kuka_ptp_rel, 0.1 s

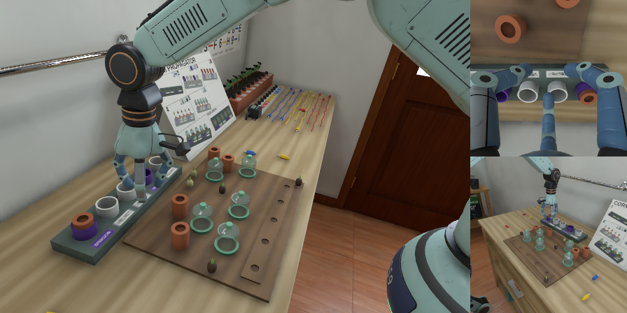R joints -5 46 75 -1 53 -57, 598 51 109, 1 0 -100, 46 89 0, 48, tips 0 -32 147, 27 16 146, -28 16 147. Torso joints 292. Base. Camera 279 454 481, 26 -83 -49, -93 -35 11

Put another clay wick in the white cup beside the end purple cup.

PTP_REL {A1 1.34, A2 -1.59, A3 3.52, A4 0.18, A5 -1.93, A6 -1.44}
GRIP(48.4)
